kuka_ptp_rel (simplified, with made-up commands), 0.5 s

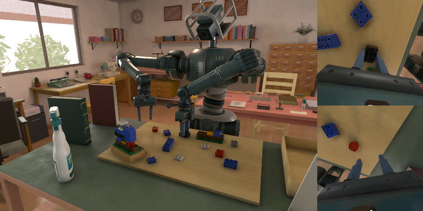R joints 111 68 -124 130 -94 74 20, 339 -274 81, 0 0 -100, 63 -77 0, 50. L joints 102 0 -119 104 -84 60 -2, 334 -47 36, 0 0 -100, -98 20 0, 30. Torso joints 490. Base. Camera 1236 281 474, -85 -44 -29, -46 89 -3

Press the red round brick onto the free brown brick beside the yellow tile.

R: PTP_REL {A1 -4.20, A2 -10.18, A3 2.36, A4 0.30, A5 -1.09, A6 -2.85, A7 10.62}
L: PTP_REL {A1 6.84, A2 11.57, A3 1.85, A4 11.89, A5 2.49, A6 2.38, A7 2.91}
L: GRIP(0.3)
